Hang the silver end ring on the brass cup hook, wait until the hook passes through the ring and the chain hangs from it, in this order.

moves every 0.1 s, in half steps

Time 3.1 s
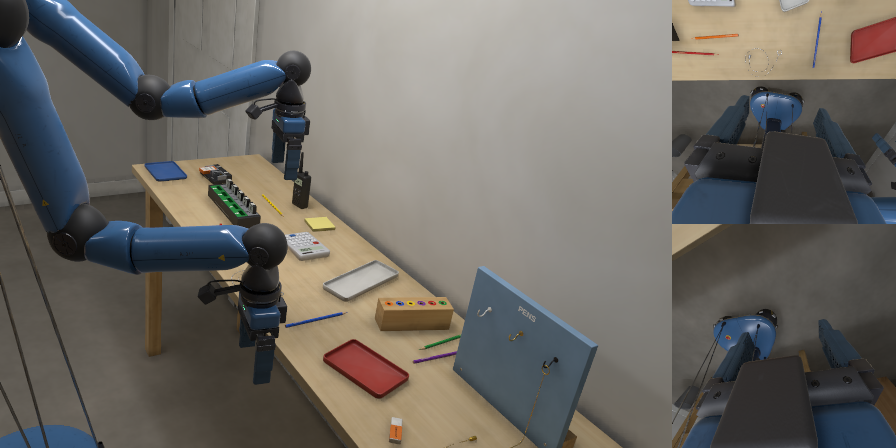C525 R488686489500600500536500407094e409636499 L487640608500600500536500407094e411606606

hold
B501499502
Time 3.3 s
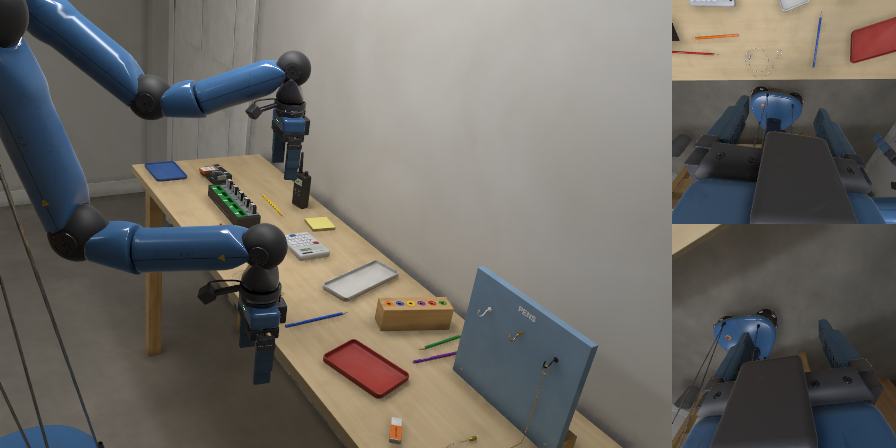C525 R488686489500600500536500407094e409636499 L487640608500600500536500407094e411606606

B505497507
L500500500 B510493513
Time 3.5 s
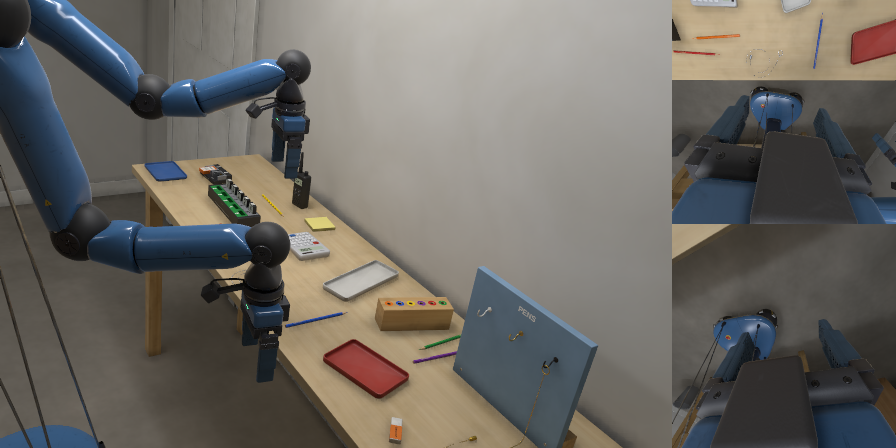C525 R490685491500600500537500407094e411636500 L487639609500600500537500407094e412606606

B515490520
B519487526
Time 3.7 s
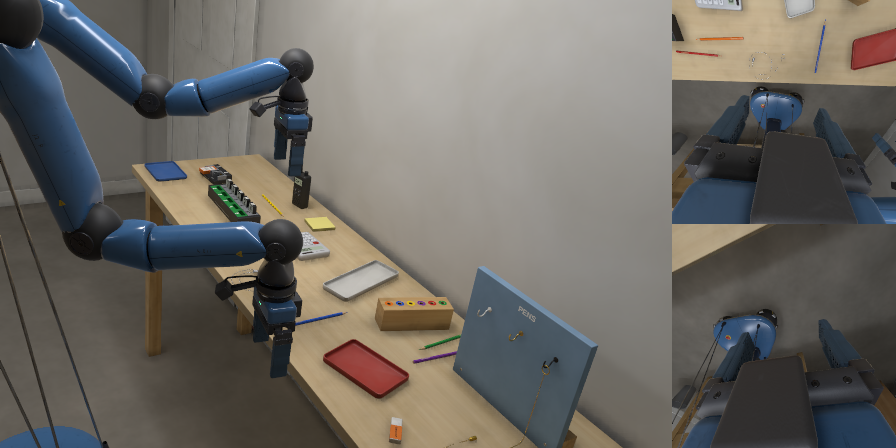C525 R496686495500600500541500409094e416636501 L489640613500600500541500409094e413606608

B523485531
B526482536
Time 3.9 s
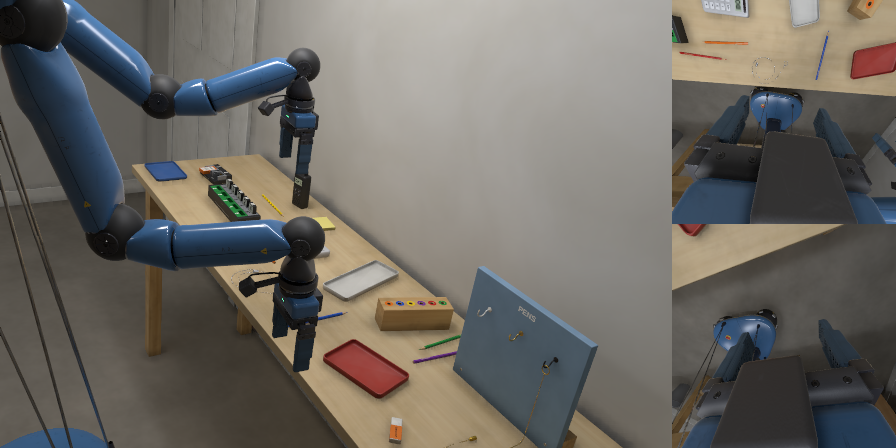C525 R506686502500600500545500411094e424636504 L492640620500600500545500411094e416606610

B528481540
B530480542
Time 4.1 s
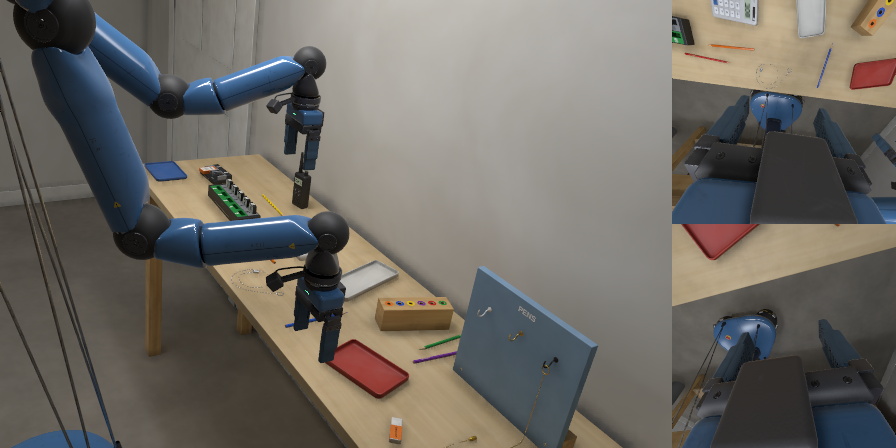C525 R514686508500600500550500413094e434636507 L495640625500600500550500413094e420606612

B532480543
B532479544
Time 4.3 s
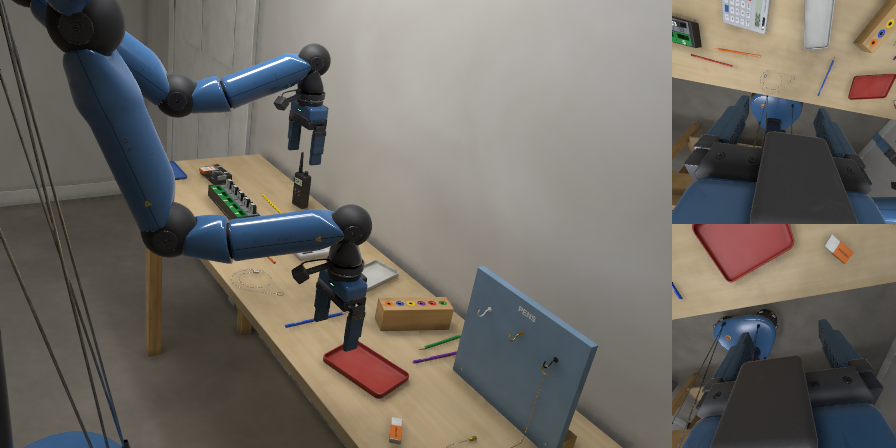C525 R524686518500600500555500417094e445636512 L497640634500600500555500417094e423606616

B531480543
B530480542
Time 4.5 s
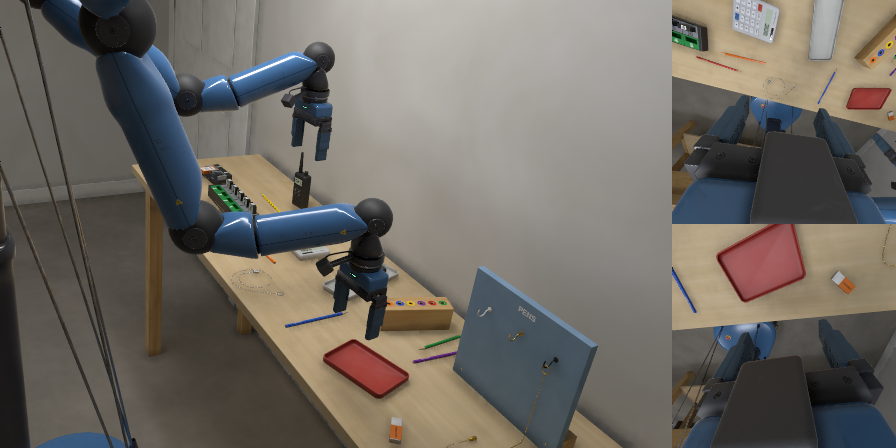C525 R534686529500600500561500421094e455636517 L499640643500600500561500421094e427606620

B528481539
B525483535
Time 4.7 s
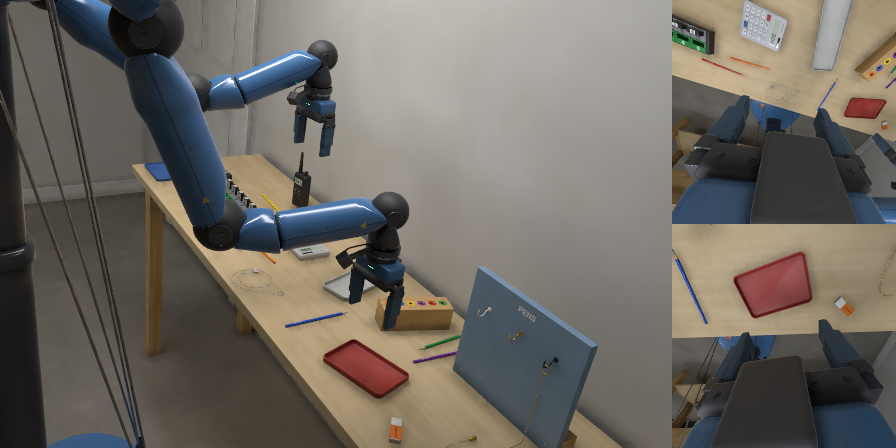C525 R544686542500600500567500425094e464636523 L501640652500600500567500425094e430606623

B522486530
R496496499 B518488525
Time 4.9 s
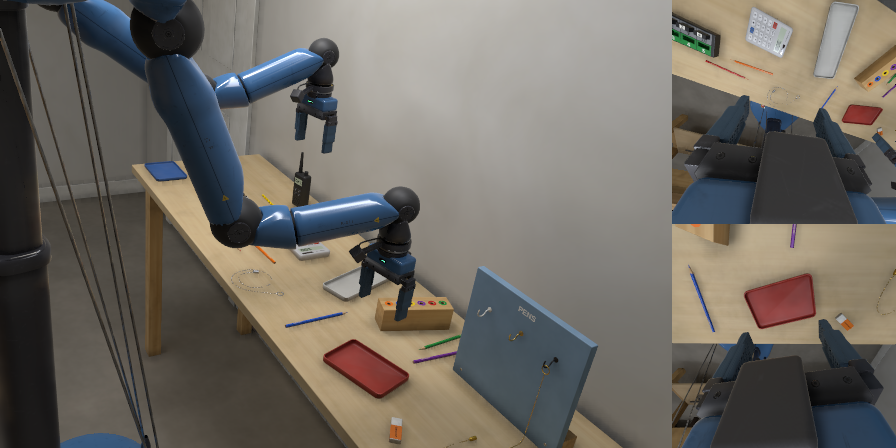C525 R549686550500600500570500428094e471636527 L501640658500600500570500428094e432606626

B513491519
B509494512
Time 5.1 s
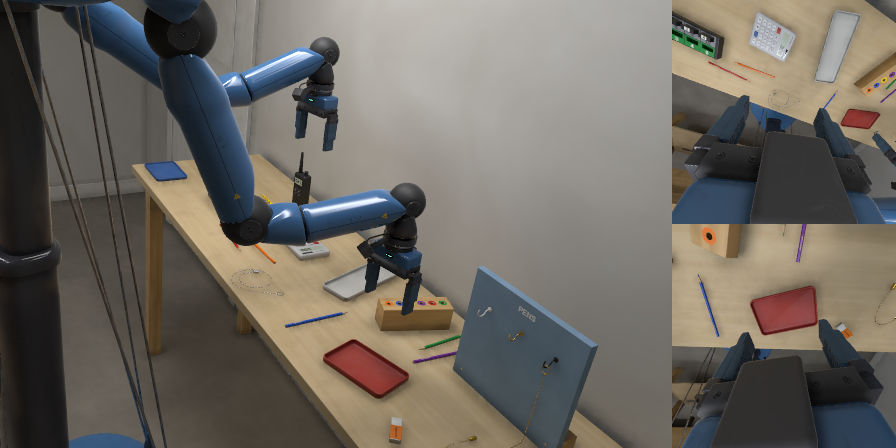C525 R552686555500600500572500430094e475636531 L502640662500600500572500430094e433606628

B504497506
hold
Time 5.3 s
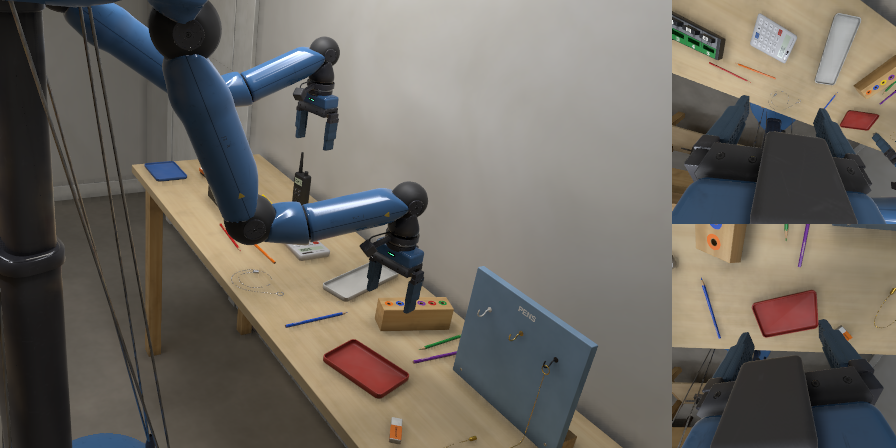C525 R553686556500600500572500431094e477636532 L502640663500600500572500431094e433606629

hold
hold
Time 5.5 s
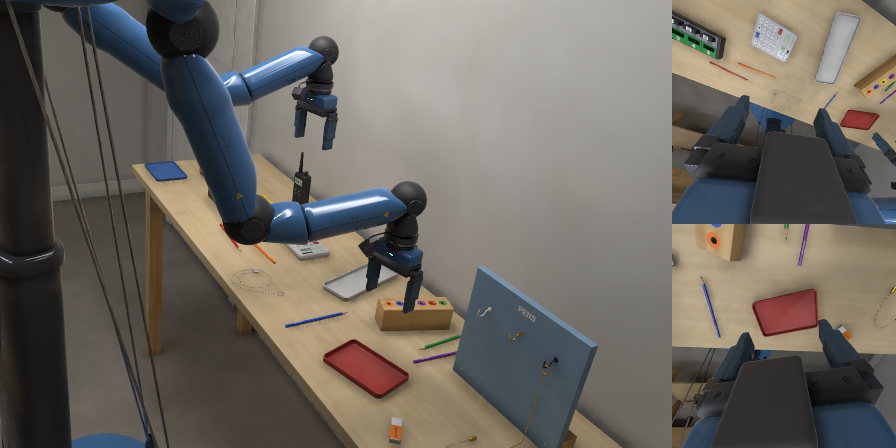C525 R552686555500600500572500431094e477636532 L501640662500600500572500431094e433606629

hold
hold
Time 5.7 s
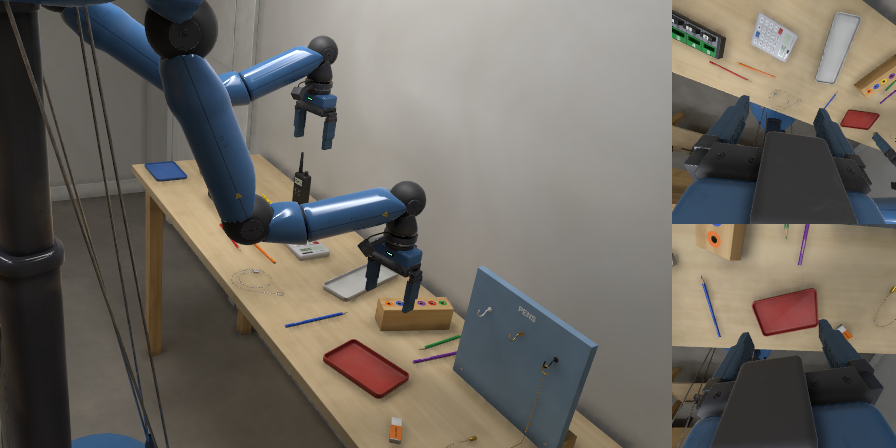C525 R552686555500600500572500431094e477636532 L501640662500600500572500431094e433606629

R490506512500502500460
R476510525500506500460
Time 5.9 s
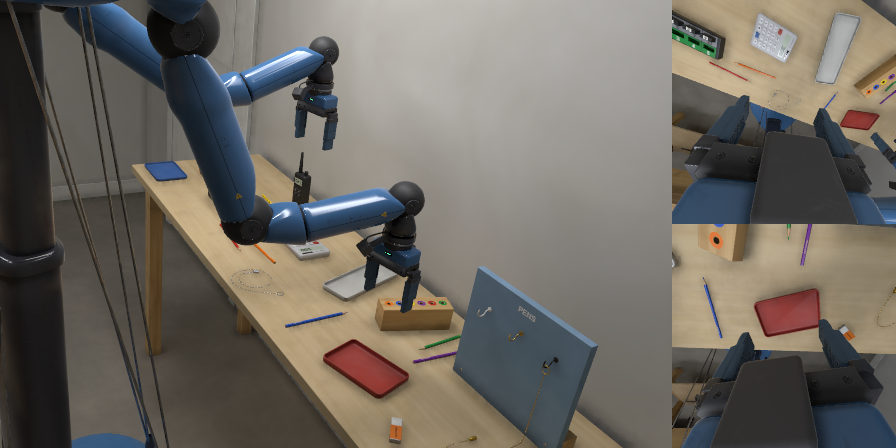C525 R551687557500600500571500430094e476637532 L501640662500600500572500431094e433606629

R462516538500508500460
R450520549500510500500
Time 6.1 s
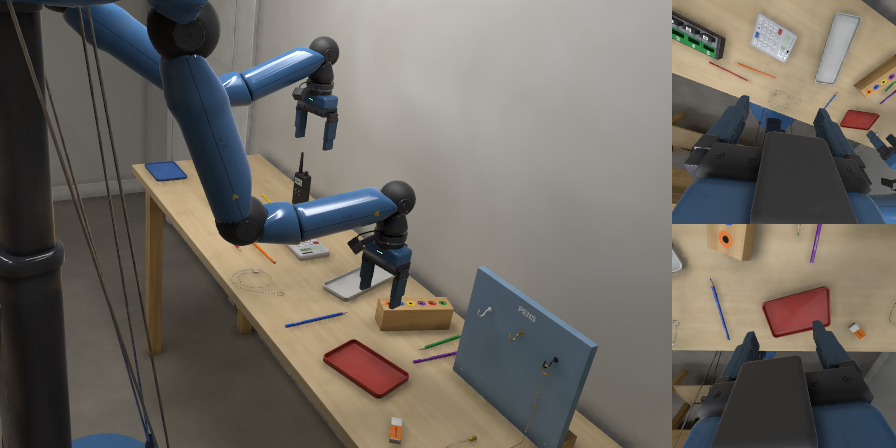C525 R548688561500600500569500428078e473637532 L501640662500600500572500431094e433606629

R441524557500512500460
R436528566500512500468
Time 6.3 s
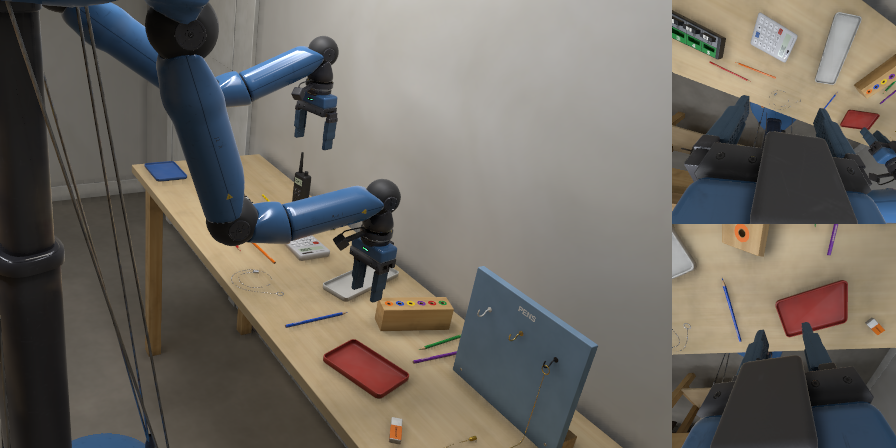C525 R539692569500600499565499424042e469639533 L501640662500600500572500431094e433606629

R433530569500514500500
R433530569502514501500
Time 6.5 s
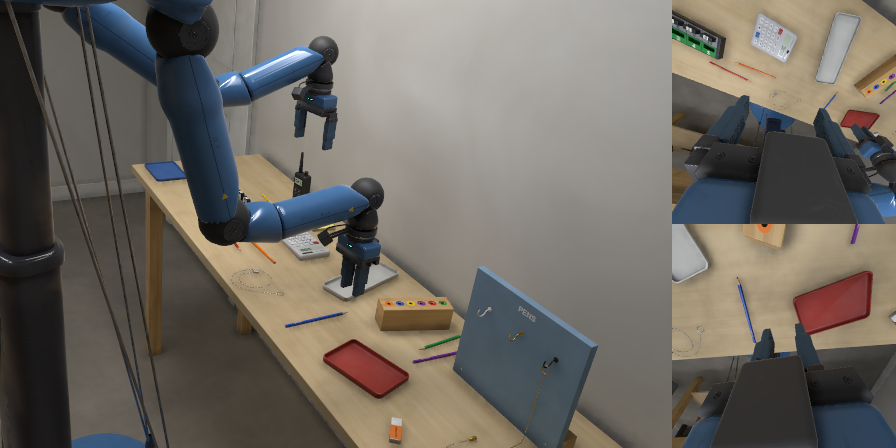C525 R532695577500600499561499421032e465639534 L501640662500600500572500431094e433606629

R433530569502514501500
R432530570502514501500
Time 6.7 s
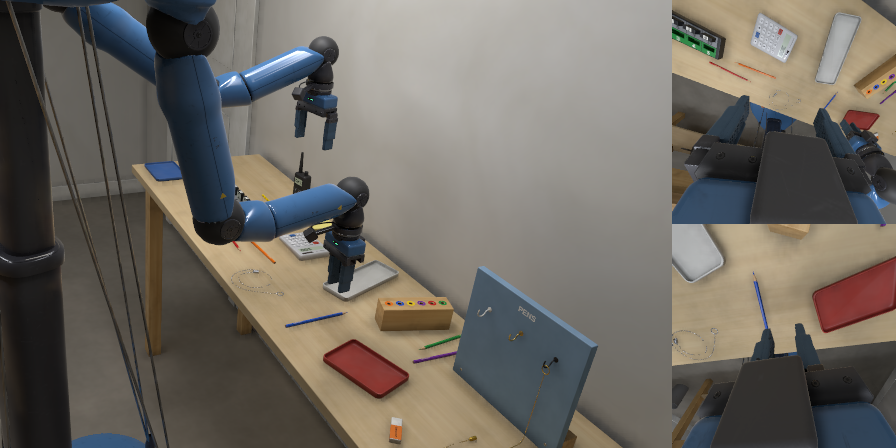C525 R524699584500600499556499417032e462640534 L501640662500600500572500431094e433606629

R430528569503514500500
R431528568500514500500
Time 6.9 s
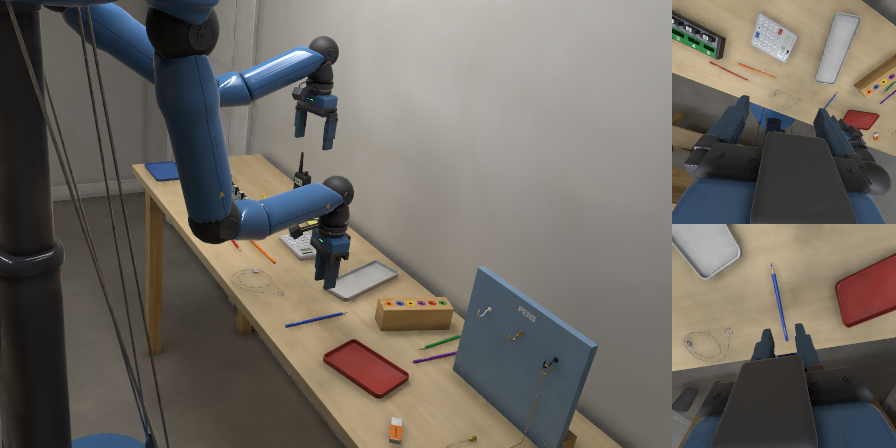C525 R518701590500600500553500415032e460640535 L501640662500600500572500431094e433606629

R433530569500514500500
R433530572502514501500
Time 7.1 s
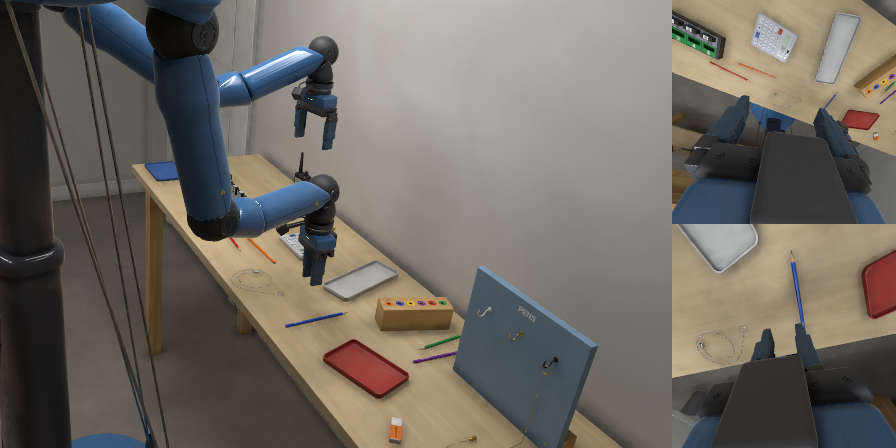C525 R511704598500600499548499412032e459640538 L501640662500600500572500431094e433606629

R432530570502514501500
R433530569502514501500
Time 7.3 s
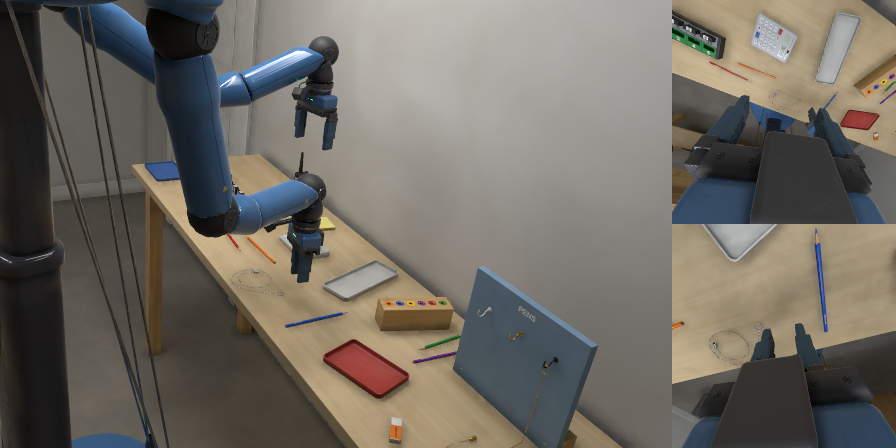C525 R501709608500600499542499409032e459639541 L501640662500600500572500431094e433606629

R441538563503512500500
R451548551503510500500
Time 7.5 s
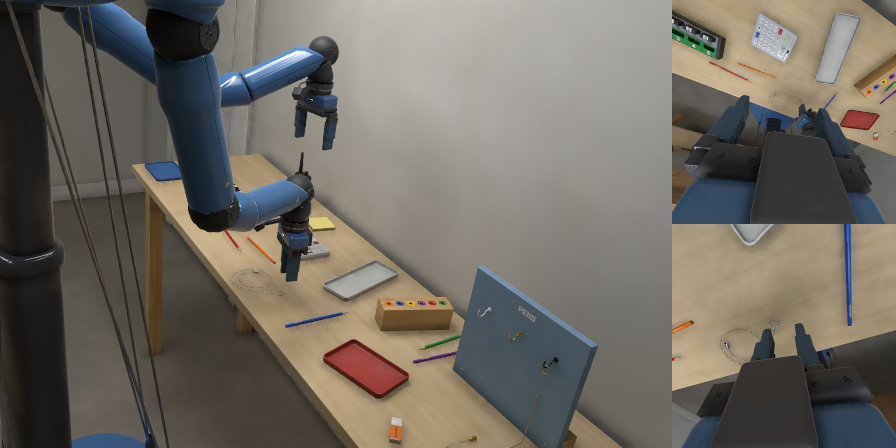C525 R495714614500600500538500407032e458639544 L501640662500600500572500431094e433606629

R471554531502506501500
R491554511
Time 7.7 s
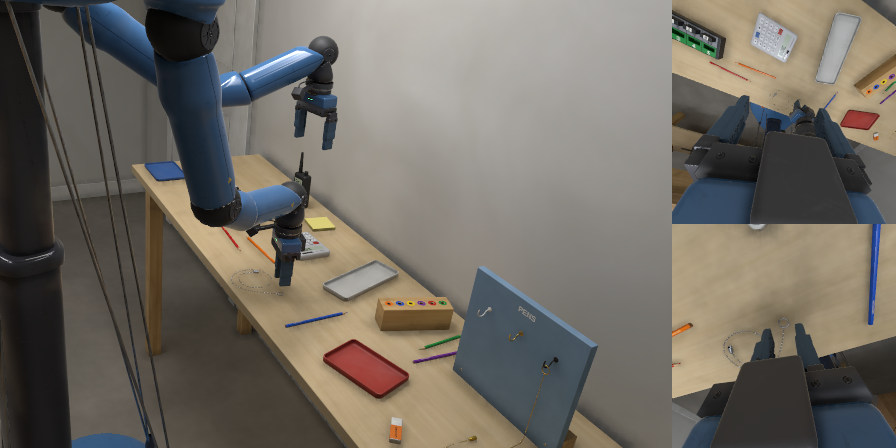C525 R492718617500600499536499407032e459637548 L501640662500600500572500431094e433606629

R499540502
R501524498
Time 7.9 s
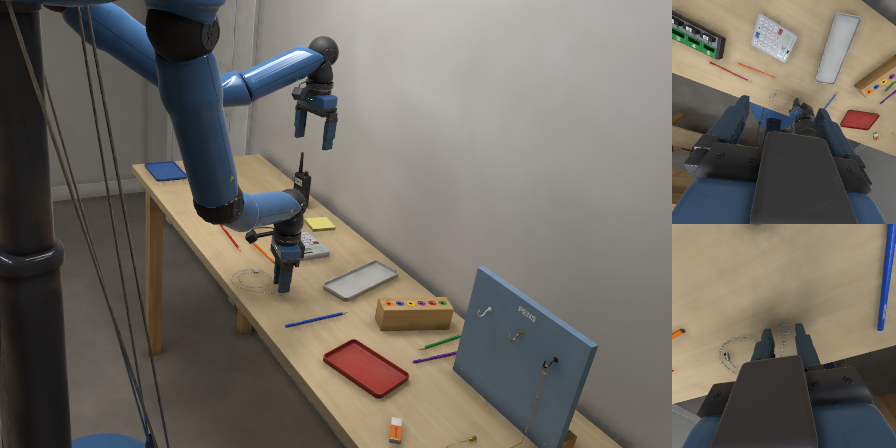C525 R492724617500600500536500407032e460637550 L501640662500600500572500431094e433606629

R501512498
hold
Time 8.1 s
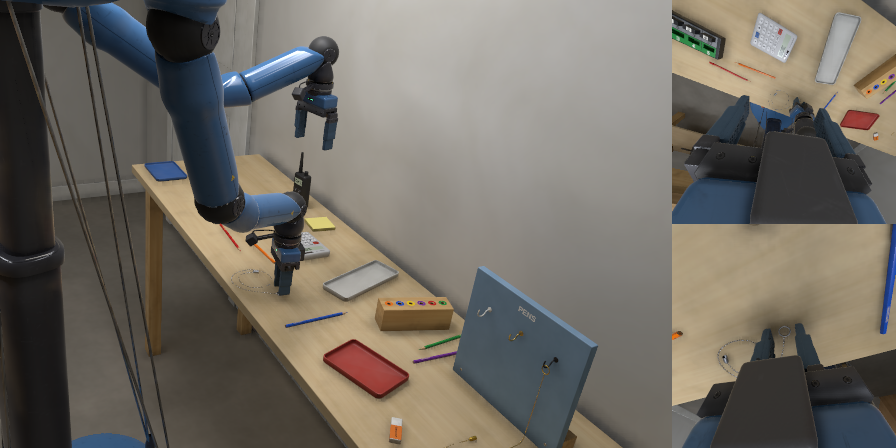C525 R492725617500600500536500407032e460637550 L501640662500600500572500431094e433606629

hold
hold
hold
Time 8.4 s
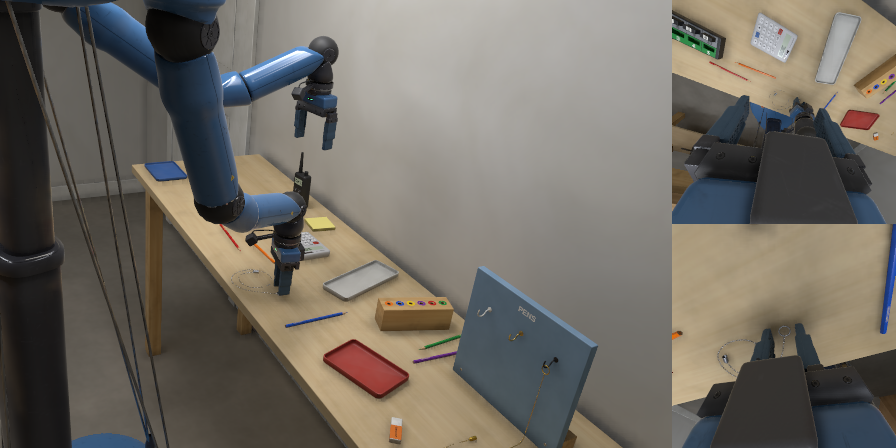C525 R492725617500600500536500407032e460637550 L501640662500600500572500431094e433606629

R498502499
R497506500498500499500
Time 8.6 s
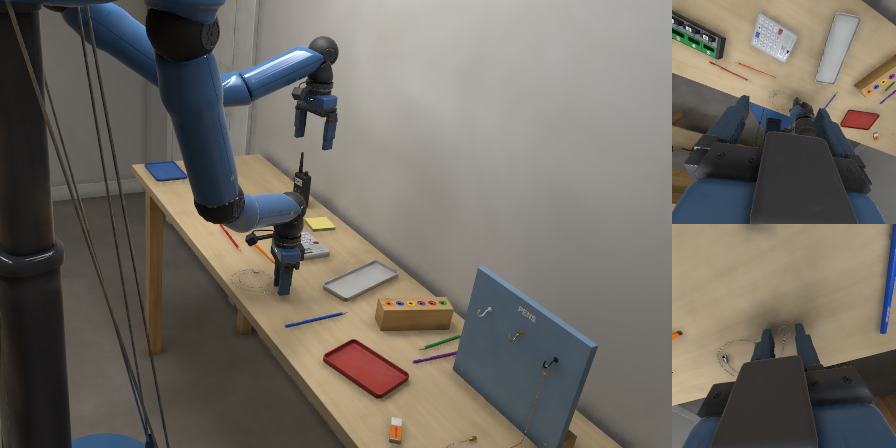C525 R492725617500600500536500407032e460637550 L501640662500600500572500431094e433606629

R497508500
R498508499
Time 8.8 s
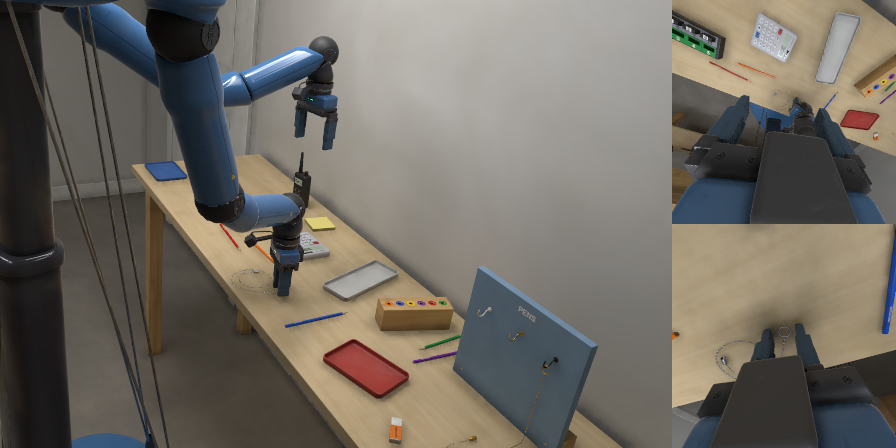C525 R492726617500600499536499407032e460636551 L501640662500600500572500431094e433606629

R498508499
R500508500
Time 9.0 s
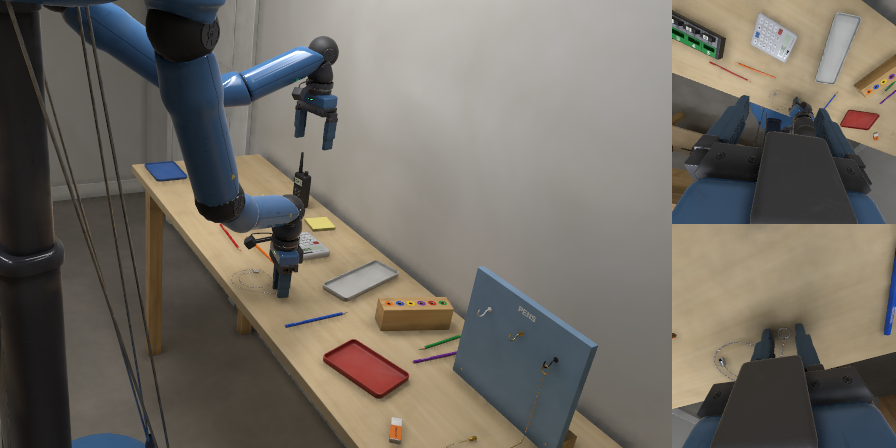C525 R492727617500600499536499407032e460636551 L501640662500600500572500431094e433606629

R500508500
R500508500
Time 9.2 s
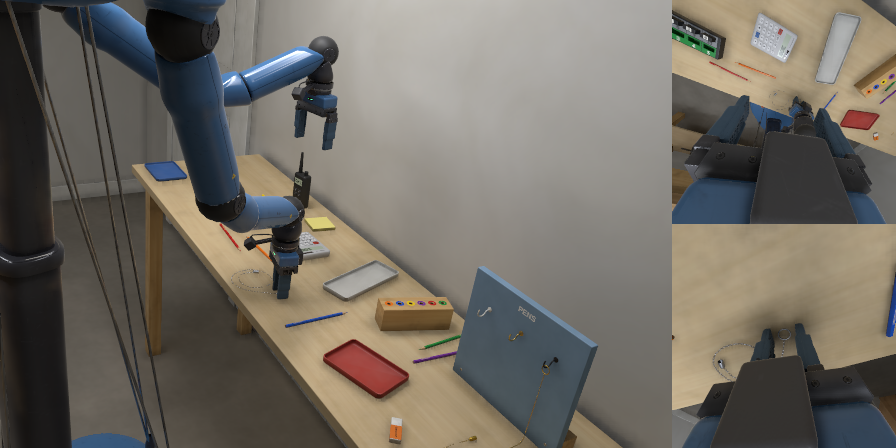C525 R492728617500600499536499407032e460636551 L501640662500600500572500431094e433606629

R500510500
R500500500
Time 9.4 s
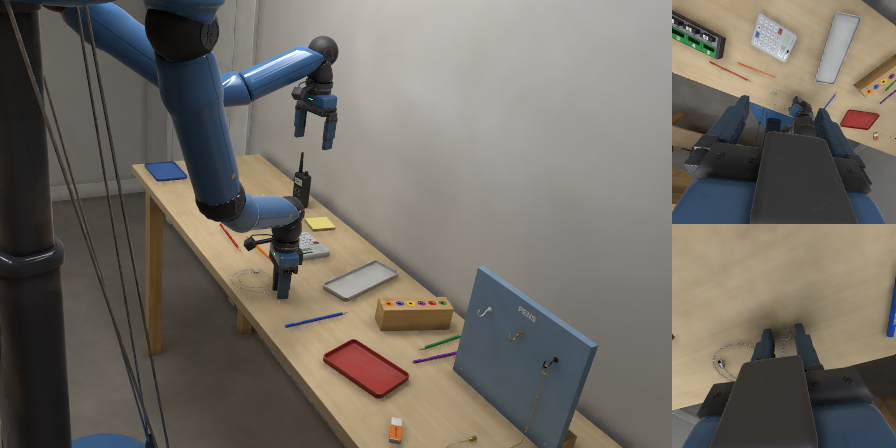C525 R492728617500600500536500407031e460636552 L501640662500600500572500431094e433606629

hold
hold
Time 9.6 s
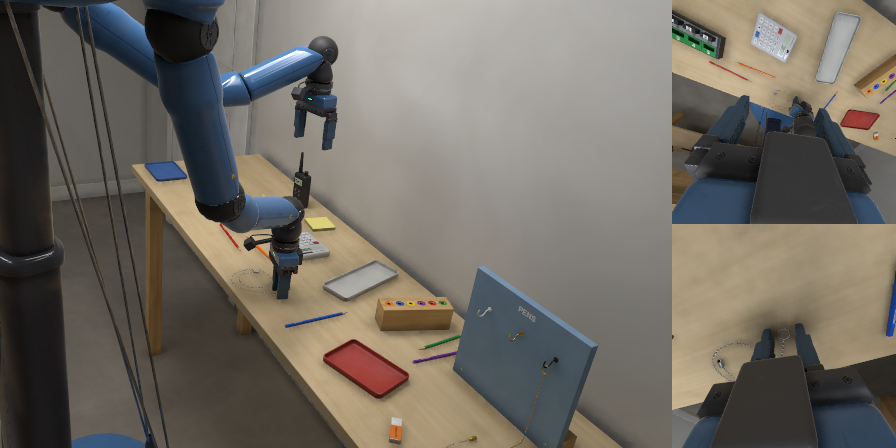C525 R492728616500600500536500407032e460636551 L501640662500600500572500431094e433606629

hold
hold
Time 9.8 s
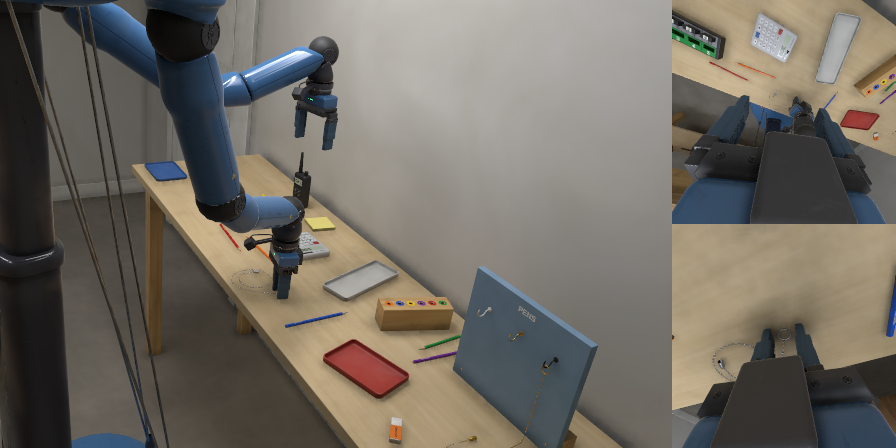C525 R492728617500600499536499407032e460636551 L501640662500600500572500431094e433606629

hold
R500500500500500500496
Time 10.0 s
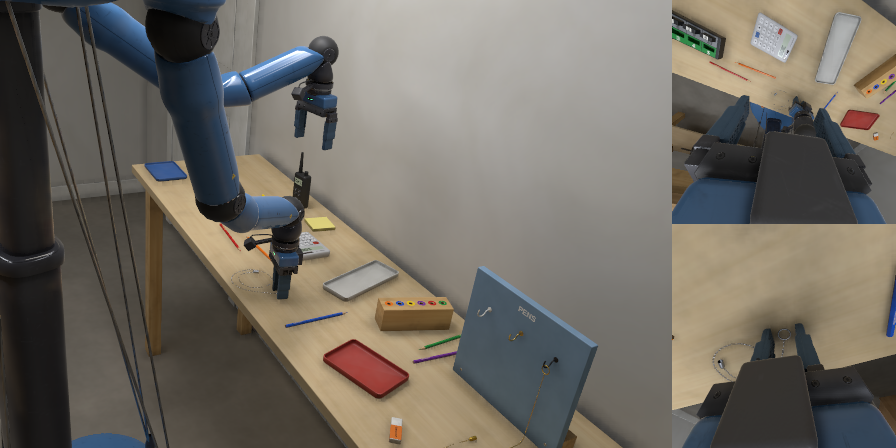C525 R492728617500600500536499407032e460636551 L501640662500600500572500431094e433606629

hold
hold
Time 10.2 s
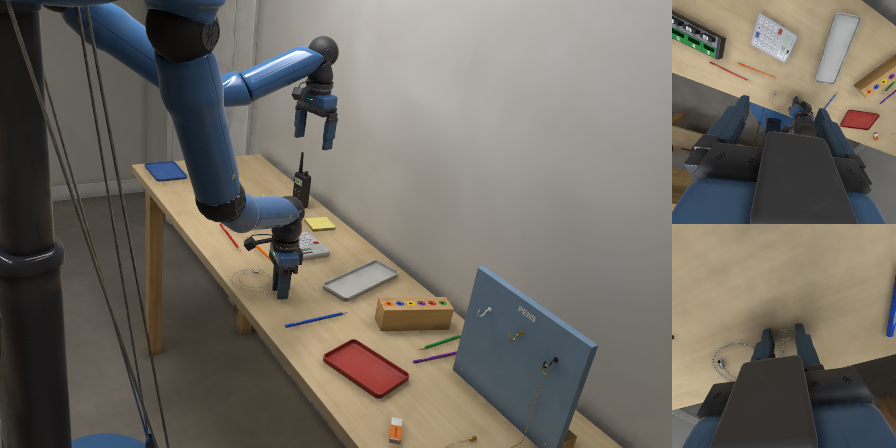C525 R492728617500600499536499407032e460636551 L501640662500600500572500431094e433606629

hold
hold
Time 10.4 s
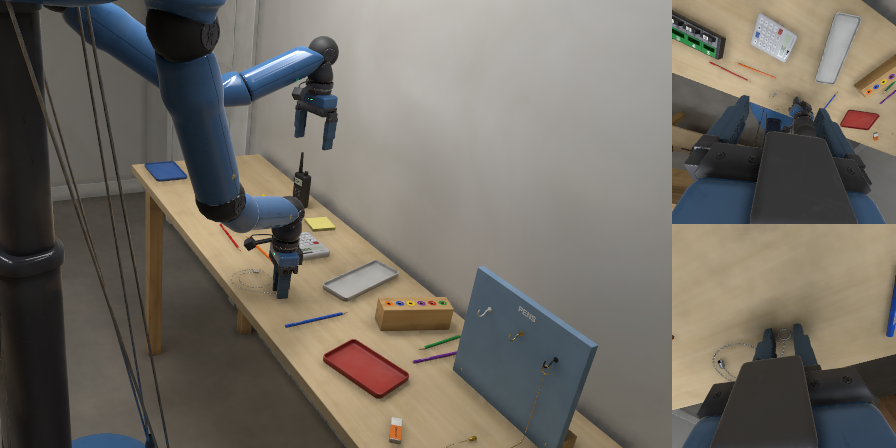C525 R492728617500600499536499407028e460636551 L501640662500600500572500431094e433606629

R500500500501500498496
hold
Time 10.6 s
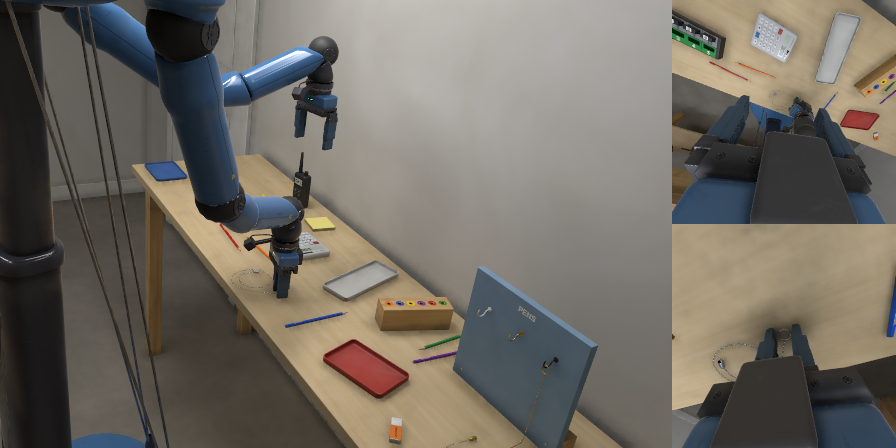C525 R492728617501600500536500407024e460636551 L501640662500600500572500431094e433606629

R500500500500500500496
hold
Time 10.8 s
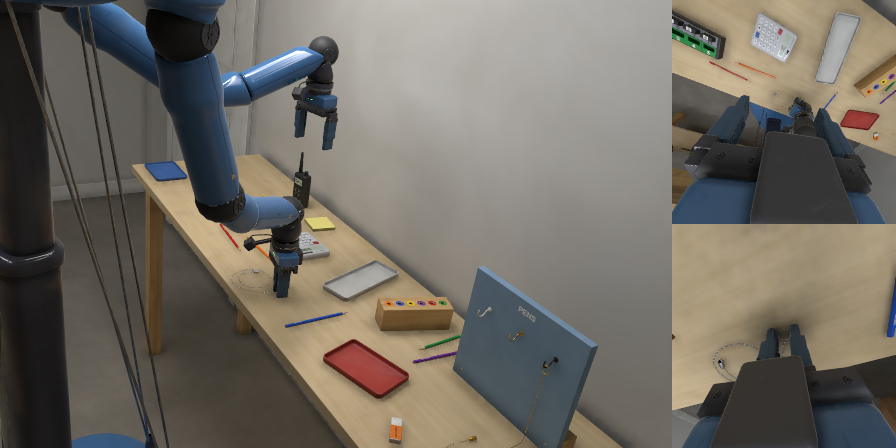C525 R492728617500600500536500407020e460636551 L501640662500600500572500431094e433606629

R500500500500500500496
hold
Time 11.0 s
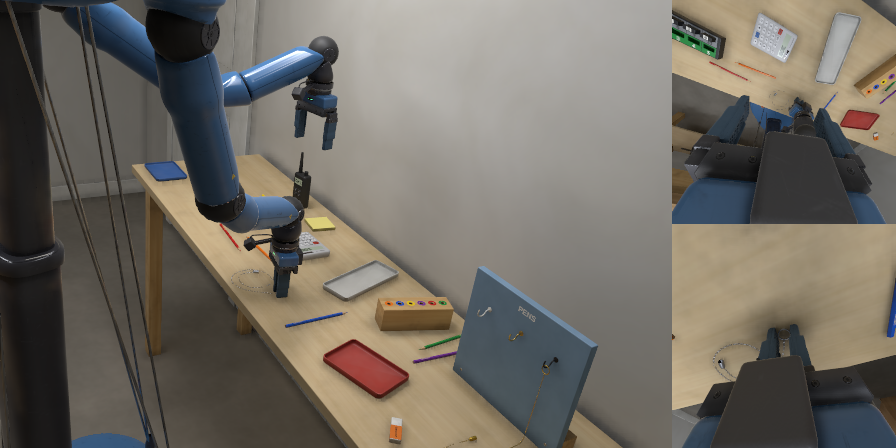C525 R492728617500600500536500407018e460636551 L501640662500600500572500431094e433606629

R500500500500500500496
hold
R500500500500500500496
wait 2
R510472498504498495500
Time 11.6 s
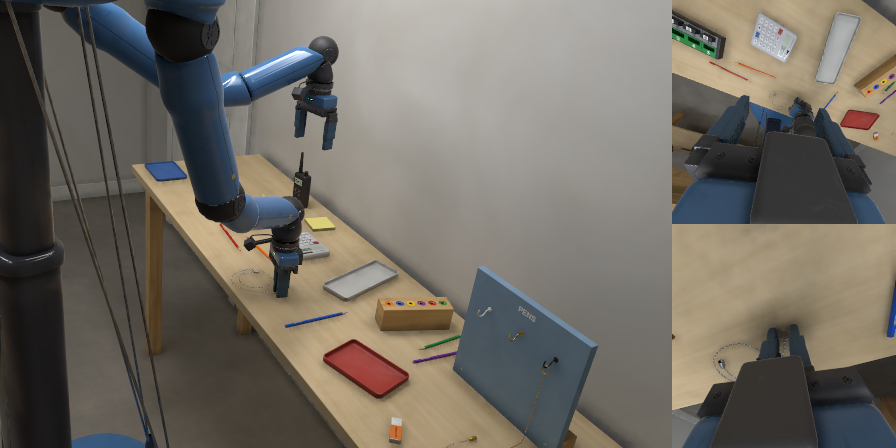C525 R492727617501600500537500407018e460636551 L501640662500600500572500431094e433606629

R521440494506496490500
R528416489510494485500
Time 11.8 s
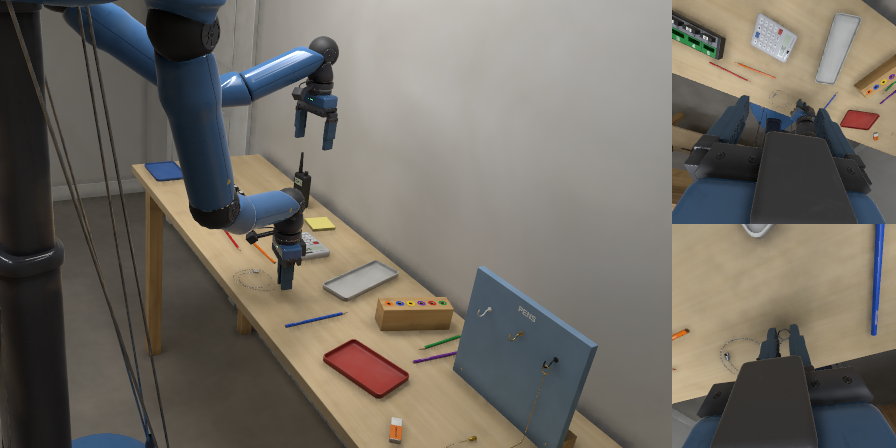C525 R495719616506600504538501408018e458638546 L501640662500600500572500431094e433606629

R532402490513492482500
R535394490511492481500
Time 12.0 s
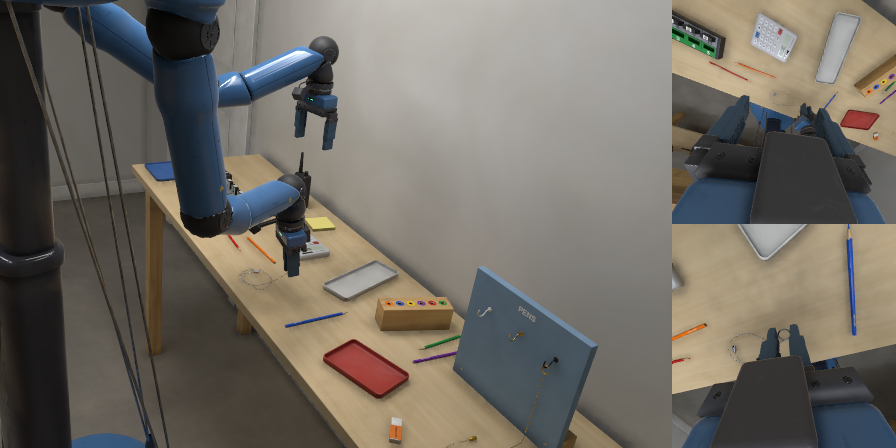C525 R499708615512599510542504409018e455640540 L501640662500600500572500431094e433606629

R535394490511492481500
R536394492513490479500
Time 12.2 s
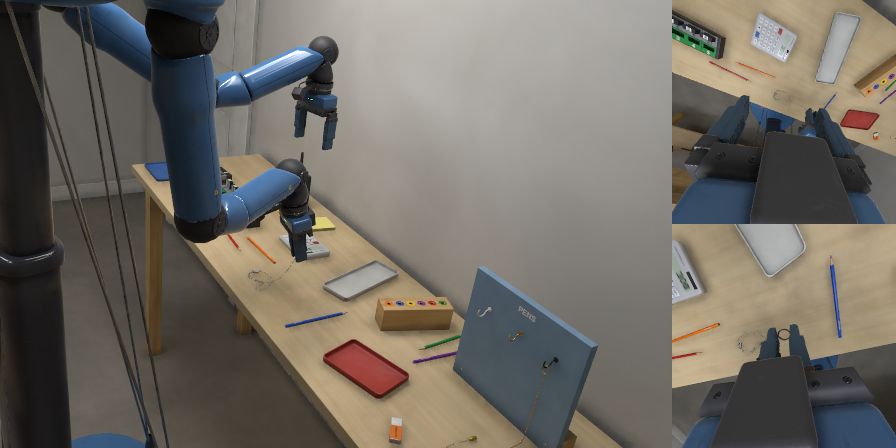C525 R501699614517598513544504410018e454641536 L501640662500600500572500431094e433606629

R536394492513490479500
R536392492511492481500
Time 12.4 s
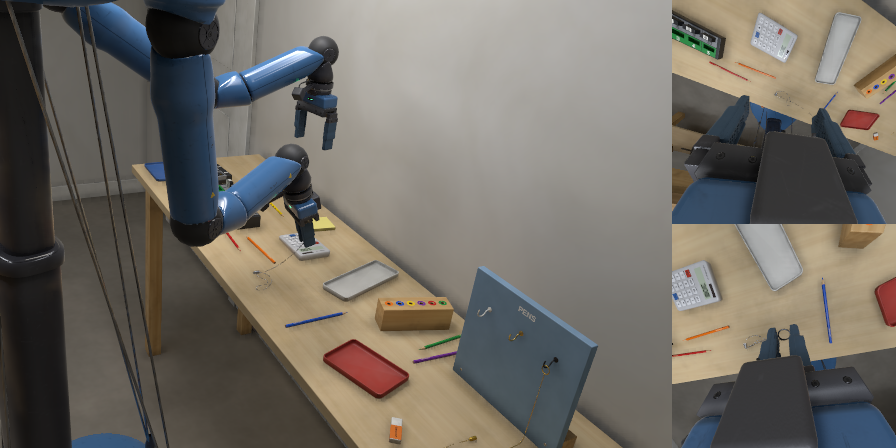C525 R506684613526594521549506413018e452641533 L501640662500600500572500431094e433606629

R535392493513492479500
R533392492514490480500
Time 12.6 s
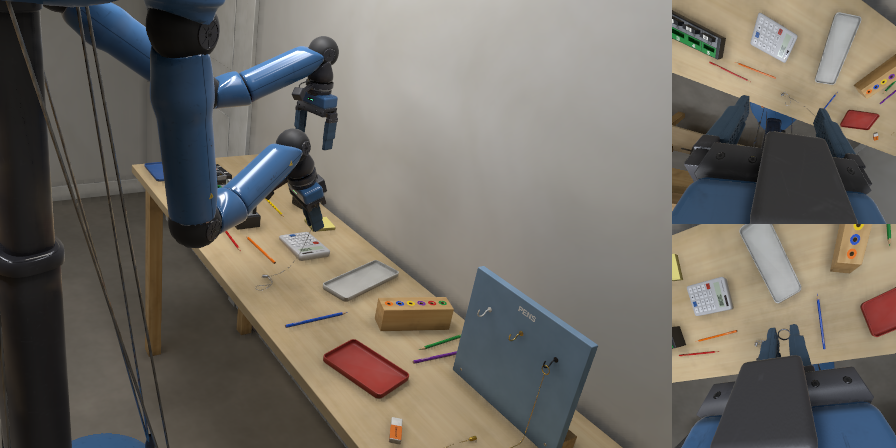C525 R509675613531592525551506414018e452641532 L501640662500600500572500431094e433606629

R535390490514490480500
R536390492513490479500
